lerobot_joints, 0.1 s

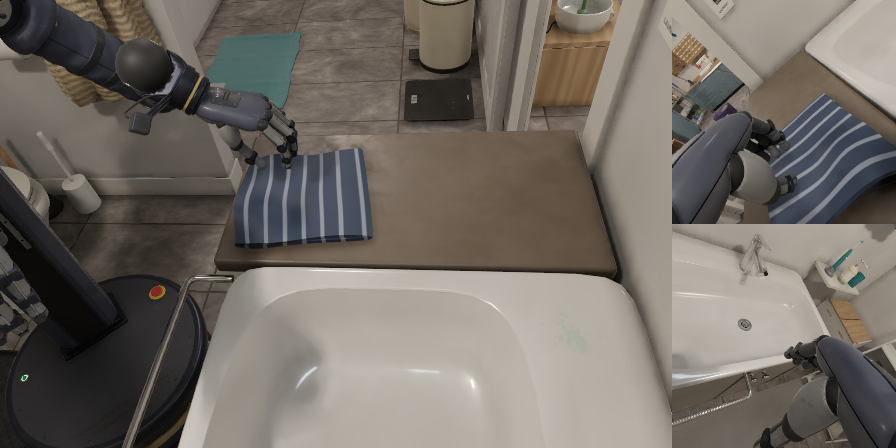R joints 110 1 -94 81 -106 84 -98, 554 100 1092, 0 0 -100, 100 0 0, 96, tips 15 -12 123, 21 106 124, 4 106 125, -13 107 122, -28 104 102. L joints -9 34 18 137 4 -98 45, 399 435 910, 14 15 -98, -69 -69 -21, 28, tips 12 -34 124, 21 -78 125, 4 -76 125, -12 -77 122, -28 -79 110. Torso joints 664. Camera 980 195 1434, -58 34 -74, 61 78 -12
{"right_j1.pos": 110.3, "right_j2.pos": 0.6, "right_j3.pos": -93.9, "right_j4.pos": 81.3, "right_j5.pos": -105.9, "right_j6.pos": 83.9, "right_j7.pos": -98.0, "right_grip.pos": 100, "right_thumb_x.pos": 14.9, "right_thumb_y.pos": -12.0, "right_thumb_z.pos": 123.1, "right_index_x.pos": 21.1, "right_index_y.pos": 105.6, "right_index_z.pos": 124.2, "right_middle_x.pos": 3.9, "right_middle_y.pos": 106.3, "right_middle_z.pos": 125.3, "right_ring_x.pos": -12.6, "right_ring_y.pos": 106.7, "right_ring_z.pos": 121.6, "right_little_x.pos": -28.2, "right_little_y.pos": 104.3, "right_little_z.pos": 102.2, "left_j1.pos": -9.0, "left_j2.pos": 33.7, "left_j3.pos": 17.9, "left_j4.pos": 137.3, "left_j5.pos": 4.2, "left_j6.pos": -97.8, "left_j7.pos": 44.5, "left_grip.pos": 29, "left_thumb_x.pos": 12.4, "left_thumb_y.pos": -34.3, "left_thumb_z.pos": 124.3, "left_index_x.pos": 21.1, "left_index_y.pos": -77.9, "left_index_z.pos": 125.5, "left_middle_x.pos": 3.5, "left_middle_y.pos": -76.2, "left_middle_z.pos": 125.2, "left_ring_x.pos": -12.4, "left_ring_y.pos": -76.7, "left_ring_z.pos": 121.7, "left_little_x.pos": -27.7, "left_little_y.pos": -78.9, "left_little_z.pos": 109.6, "t1.pos": 664.5}

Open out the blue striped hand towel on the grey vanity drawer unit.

{"right_j1.pos": 110.4, "right_j2.pos": 0.4, "right_j3.pos": -93.9, "right_j4.pos": 81.3, "right_j5.pos": -105.9, "right_j6.pos": 84.0, "right_j7.pos": -97.9, "right_grip.pos": 100, "right_thumb_x.pos": 14.9, "right_thumb_y.pos": -12.0, "right_thumb_z.pos": 123.1, "right_index_x.pos": 21.1, "right_index_y.pos": 105.6, "right_index_z.pos": 124.3, "right_middle_x.pos": 3.9, "right_middle_y.pos": 106.3, "right_middle_z.pos": 125.3, "right_ring_x.pos": -12.6, "right_ring_y.pos": 106.7, "right_ring_z.pos": 121.6, "right_little_x.pos": -28.2, "right_little_y.pos": 104.3, "right_little_z.pos": 102.2, "left_j1.pos": -9.5, "left_j2.pos": 33.7, "left_j3.pos": 18.5, "left_j4.pos": 137.3, "left_j5.pos": 4.6, "left_j6.pos": -97.5, "left_j7.pos": 44.3, "left_grip.pos": 29, "left_thumb_x.pos": 12.5, "left_thumb_y.pos": -34.7, "left_thumb_z.pos": 124.4, "left_index_x.pos": 21.2, "left_index_y.pos": -77.7, "left_index_z.pos": 125.4, "left_middle_x.pos": 3.6, "left_middle_y.pos": -76.4, "left_middle_z.pos": 125.6, "left_ring_x.pos": -12.3, "left_ring_y.pos": -77.1, "left_ring_z.pos": 121.8, "left_little_x.pos": -27.6, "left_little_y.pos": -79.0, "left_little_z.pos": 109.5, "t1.pos": 664.5}
